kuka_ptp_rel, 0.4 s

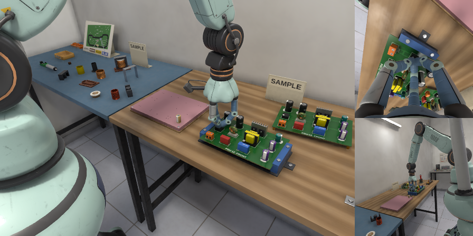R joints 5 36 111 2 24 -18, 437 -43 54, 0 0 -100, 98 20 0, 0, tips 0 -5 145, 5 5 145, -6 4 145. Torso joints 276. Base. Camera -7 -439 467, 49 67 -55, 78 -62 -6

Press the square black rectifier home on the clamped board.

PTP_REL {A1 0.05, A2 -3.07, A3 1.26, A4 -0.09, A5 1.63, A6 0.05}
GRIP(29.7)
SET_thumb({thumb_x 0.0, thumb_y 3.7, thumb_z -1.3})
SET_index({index_x -3.3, index_y -3.0, index_z -3.2})
SET_middle({middle_x 3.2, middle_y -2.3, middle_z -3.3})
